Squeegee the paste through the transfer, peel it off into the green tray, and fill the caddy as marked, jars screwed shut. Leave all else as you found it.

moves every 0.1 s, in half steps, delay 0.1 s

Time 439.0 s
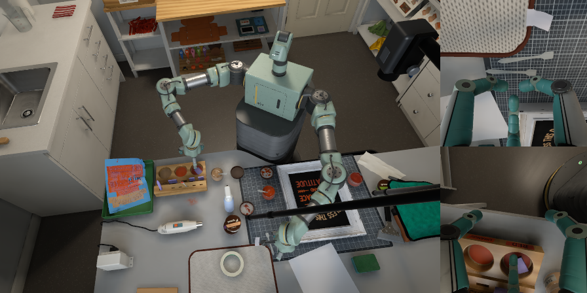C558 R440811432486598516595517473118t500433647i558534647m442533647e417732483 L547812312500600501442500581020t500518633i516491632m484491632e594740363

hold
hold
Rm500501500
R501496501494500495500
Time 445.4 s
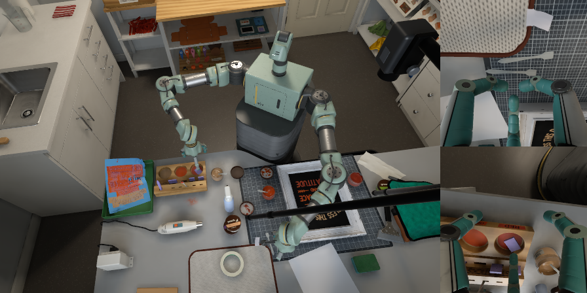C558 R445808426500600500596500472109t500435647i554531648m447531647e415734489 L547812312500600501442500581020t500518633i516491632m484491632e594740363

R496508507
R496506507
R496508507i501501500
R499514504
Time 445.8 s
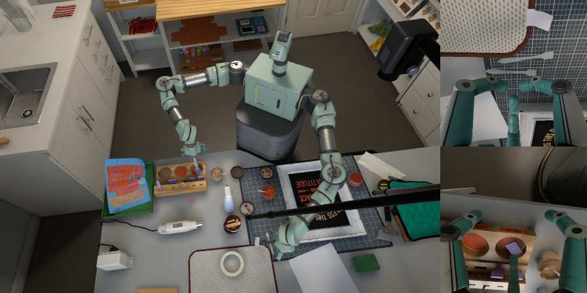C558 R444810427500600500596500472118t500433647i558533647m443534646e415735490 L547812312500600501442500581020t500518633i516491632m484491632e594740363

R500516503
R501514501
R500508503
R496506507
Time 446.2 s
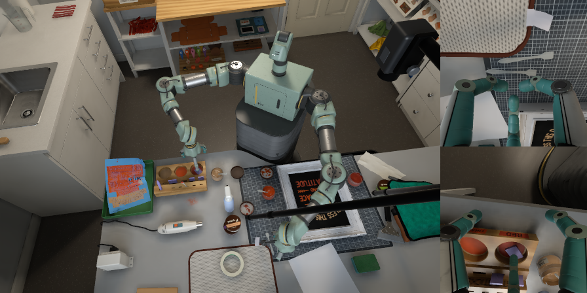C558 R444813428500600500596500472118t500433647i558534647m442534646e415737490 L547812312500600501442500581020t500518633i516491632m484491632e594740363

R492502512
R488500516e499496507
R488498519
R488496519
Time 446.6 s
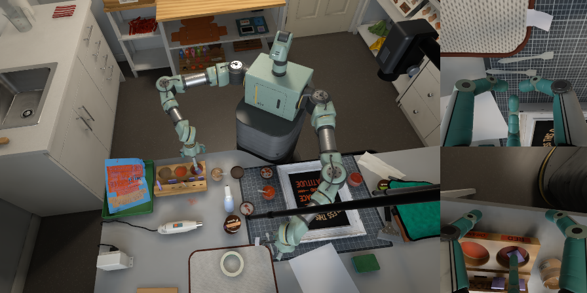C558 R442813430500600500596500472118t500433647i558534647m442534646e415737492 L547812312500600501442500581020t500518633i516491632m484491632e594740363

R489496517
R491492513
R497488506
R508484494
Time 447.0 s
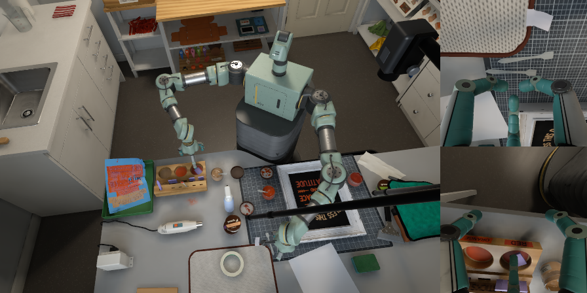C558 R440813432500600500596500472118t500433647i558534647m442534646e414736496 L547812312500600501442500581020t500518633i516491632m484491632e594740363

R520484478
R532490464
R532494464
hold
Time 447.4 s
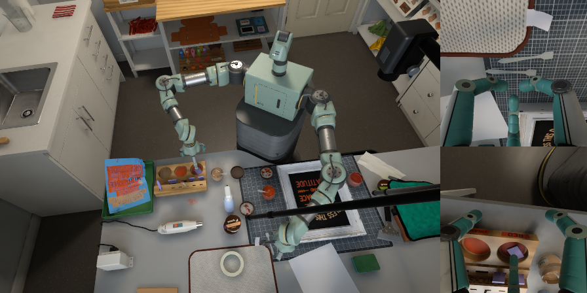C558 R444811428500600500596500472118t500433647i558534647m442534646e415736492 L547812312500600500442500581020t500518633i516491632m484491632e594740363

hold
hold
R501498501500500500500
R501498501
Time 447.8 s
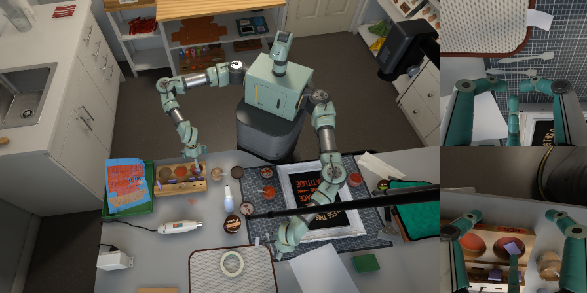C558 R445811426500600500596500472118t500433647i558534647m442534646e415736488 L547812312500600501442500581020t500518633i516491632m484491632e594740363

R499500504
R492504512
R489508515
R493508510
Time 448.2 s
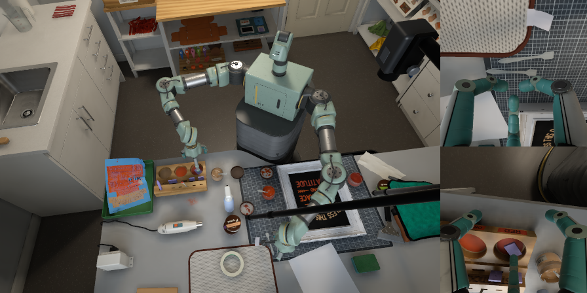C558 R444812427500600500596500472118t500433647i558534647m442534646e415736489 L547812312500600501442500581020t500518633i516491632m484491632e594740363

R499508504
R501508501
R501506501
hold
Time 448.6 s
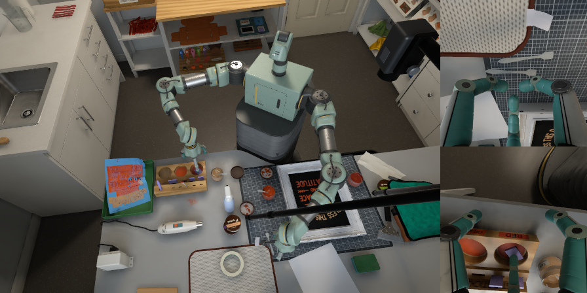C558 R444814428500600500596500472118t500433647i558534647m442534646e415737490 L547812312500600501442500581020t500518633i516491632m484491632e594740363

hold
R496500507
R493500510m499500501
R489500515
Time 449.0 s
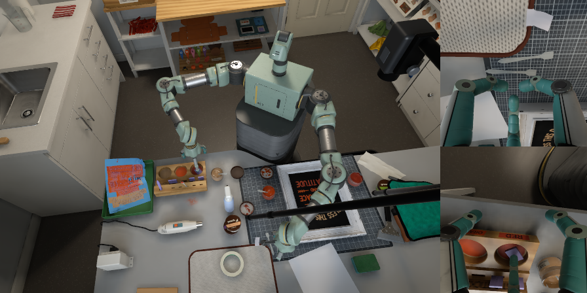C558 R443814428500600500596500472119t500433647i558534647m441535646e415737490 L547812312500600501442500581020t500518633i516491632m484491632e594740363

R491500516
R488500516m502497501
R489500515m503496501
R489498515m504495501
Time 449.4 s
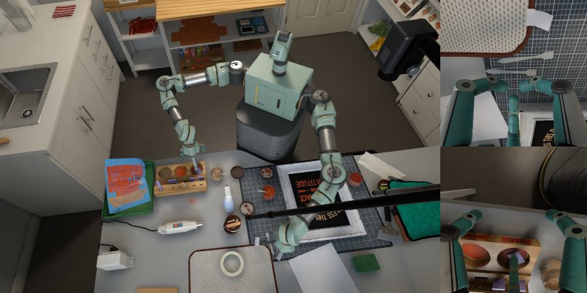C558 R441814430500600499596500472122t500433647i558534647m439536646e414737493 L547812312500600501442500581020t500518633i516491632m484491632e594740363

R491498516m505495501
R494494513m505495501
R497490506m505496501
R507488493
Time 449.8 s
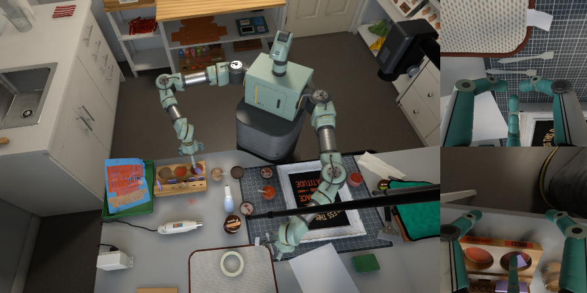C558 R440813433500600500596500472119t500433647i558534647m442533647e414737496 L547812312500600501442500581020t500518633i516491632m484491632e594740363

R517488481m500501500
R528490469
R532492464m498502500
R526494472
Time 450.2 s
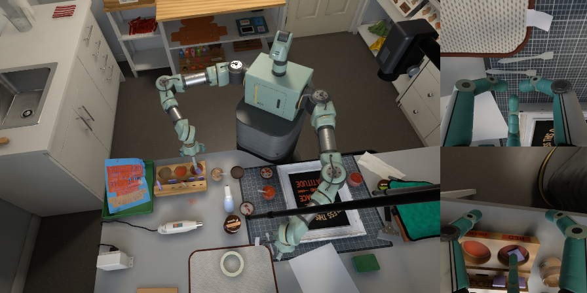C558 R443812429500600500596500472118t500433647i558534647m443532647e414737493 L547812312500600500442500581020t500518633i516491632m484491632e594740363

hold
hold
hold
R488494519504500504500
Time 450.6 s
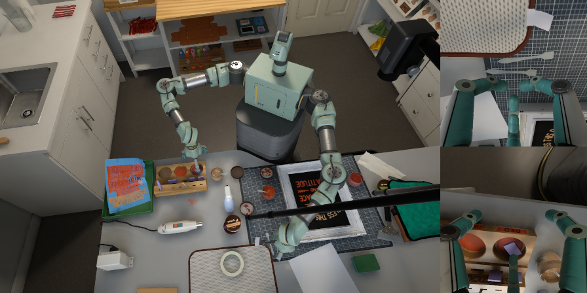C558 R445812426500600500596500472119t500433647i558534647m442533647e415737488 L547812312500600501442500581020t500518633i516491632m484491632e594740363

R475492534510500509500
R468492541512500511500e498478509 Le487504499
R469496537512500511500
R480506525
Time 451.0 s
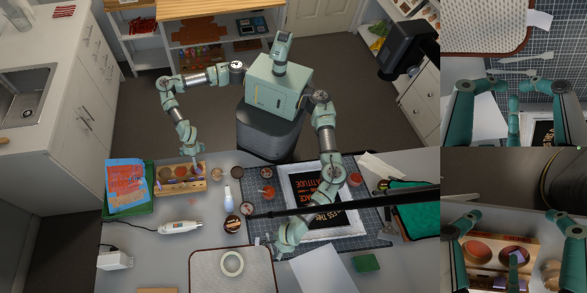C558 R441811431495600506596506472119t500433647i558534647m442533647e415735490 L547812312500600501442500581020t500518633i516491632m484491632e594740363

R491514513
R501514501
R507508495
R508500491
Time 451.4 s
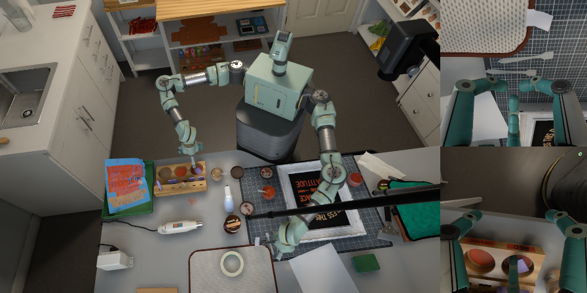C558 R439813433493599508596509472118t500433647i558534647m443532647e415734491 L547812312500600501442500581020t500518633i516491632m484491632e594740363

R508500494m499502499
R507500495
R504500498m498503499
hold
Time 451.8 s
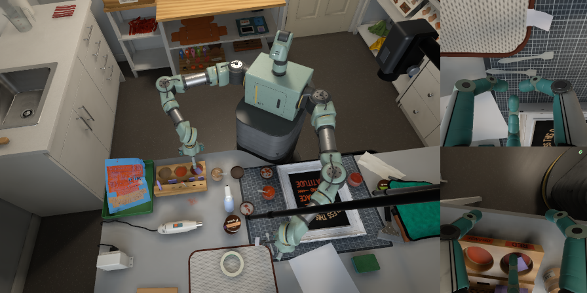C558 R440813432493599508596509472117t500433647i558534647m443532647e415734489 L547812312500600501442500581020t500518633i516491632m484491632e594740363

hold
R500498503494500495500m497504500
R500498503487500488500
R500494503482500484500m497504499
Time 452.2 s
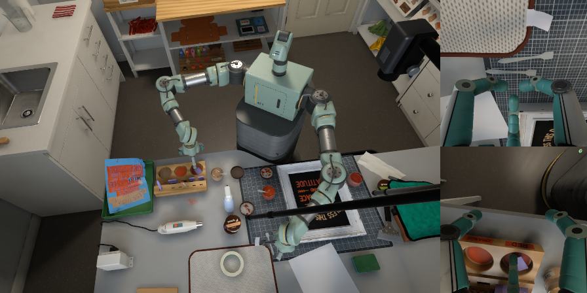C558 R440813432495600506596506471118t500433647i558534647m443532647e415735490 L547812312500600501442500581020t500518633i516491632m484491632e594740363

R503490500481498485500m497504499
R506486497485498489500
R508484494m496505499
R511482491497500497500
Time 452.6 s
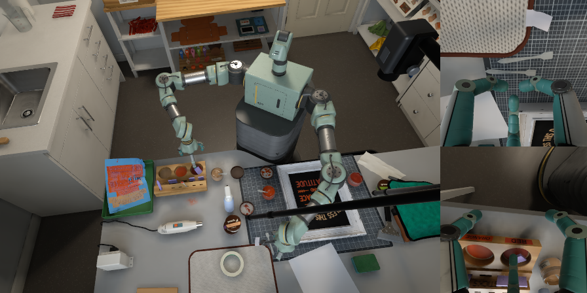C558 R440812432503600496596495471118t500433647i558534647m443532647e413737498 L547811312500600500442500581020t500518633i516491632m484491632e594740363

R512482490
R515482487m495506499
R512482487503500503500m500499500
R512482487504500504500m502497500
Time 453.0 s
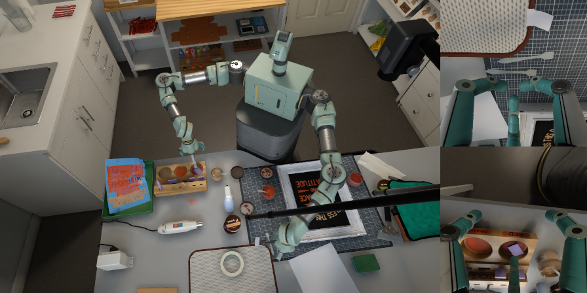C558 R442809429504600495596495472121t500433647i558534647m439537646e414736497 L547812312500600501442500581020t500518633i516491632m484491632e594740363

R512482487504500504500
R515484487504500504500
R514486488504500504500
R514488488504500504500
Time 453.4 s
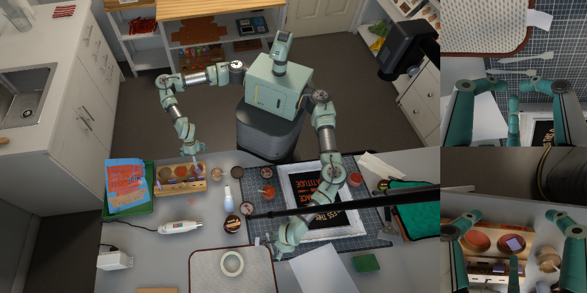C558 R444807427502600498596498471119t500433647i558534647m441534646e415734492 L547812312500600501442500581020t500518633i516491632m484491632e594740363

R511490491
R508492494501500501500
R504496498501500501500
hold
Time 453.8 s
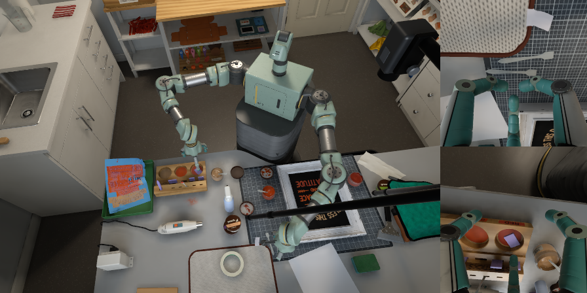C558 R446805425500600500596500471119t500433647i558534647m441534646e416733488 L547812312500600501442500581020t500518633i516491632m484491632e594740363

R501498501
hold
R499500501
R482510505
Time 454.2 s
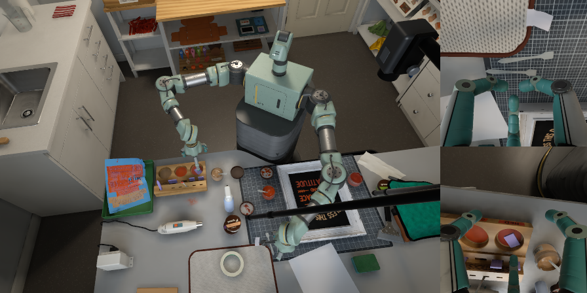C558 R446805425500600500596500471119t500433647i558534647m441534646e416733487 L547812312500600501442500581020t500518633i516491632m484491632e594740363

R462522509
R452530511
R457530509
R473528506
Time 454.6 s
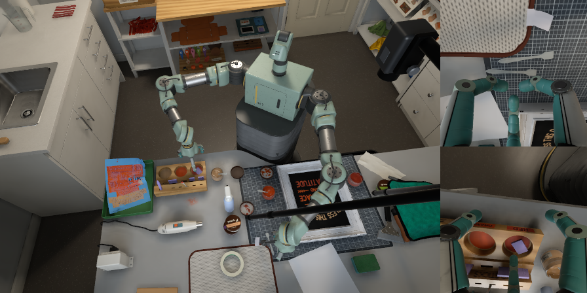C558 R439810426500600500596500471119t500433647i558534647m441534646e415734490 L547812312500600501442500581020t500518633i516491632m484491632e594740363

R487524502
R500518503
R503510506
R506504511
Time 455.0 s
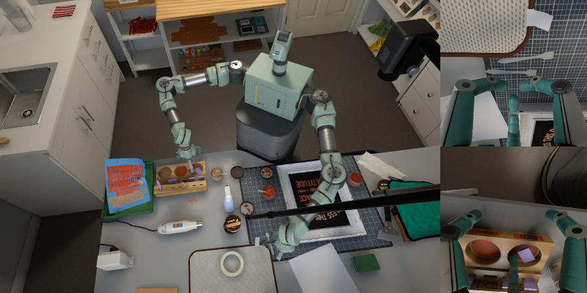C558 R437814426500600500596500471119t500433647i558534647m441534646e415737491 L547812312500600501442500581020t500518633i516491632m484491632e594740363

R505500515
R508498518
R508498518
R508498518
